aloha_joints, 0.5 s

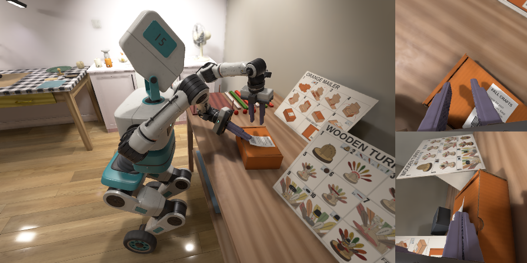R joints 135 -12 -122 107 -103 103 38, 501 -74 91, 79 -56 -24, -30 -3 -95, 0. L joints 120 -2 -93 51 -78 104 -73, 550 17 129, 20 12 -97, 81 -58 10, 36. Torso joints 95. Base. Camera 334 -777 585, -7 83 -56, 100 8 0
[2.089, -0.032, -1.622, 0.882, -1.364, 1.817, -1.282, 0.28, 2.352, -0.205, -2.121, 1.859, -1.798, 1.801, 0.670, 0.00, 0.095, 0.000, 0.000, 0.000]

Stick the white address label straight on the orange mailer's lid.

[2.094, -0.141, -1.623, 0.791, -1.436, 1.751, -1.641, 0.28, 2.352, -0.204, -2.120, 1.859, -1.797, 1.801, 0.669, 0.00, 0.095, 0.000, 0.000, 0.000]
